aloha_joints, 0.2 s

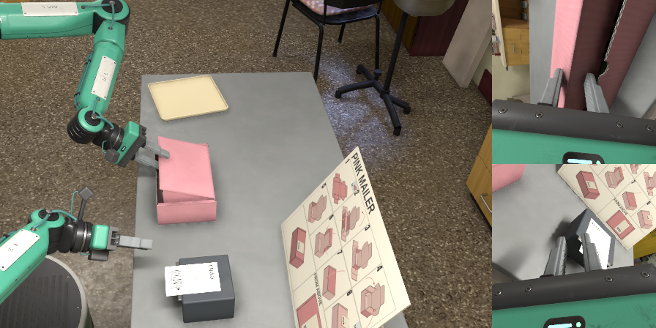R joints 85 78 -123 141 -18 -63 53, 500 -325 917, 93 2 -37, 30 -62 73, 22. L joints 85 14 -108 117 22 -91 19, 558 -31 901, 82 -6 -56, -56 4 -83, 31. Torso joints 603. Base. Camera 512 -1129 1847, 18 73 -66, 98 -20 5
[1.475, 0.251, -1.889, 2.044, 0.380, -1.586, 0.327, 0.28, 1.491, 1.364, -2.152, 2.458, -0.309, -1.097, 0.920, 0.20, 0.603, 0.000, 0.000, 0.000]

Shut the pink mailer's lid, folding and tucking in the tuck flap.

[1.482, 0.269, -1.826, 2.028, 0.543, -1.541, 0.259, 0.33, 1.554, 1.454, -2.170, 2.431, -0.204, -0.971, 0.573, 0.20, 0.603, 0.000, 0.000, 0.000]
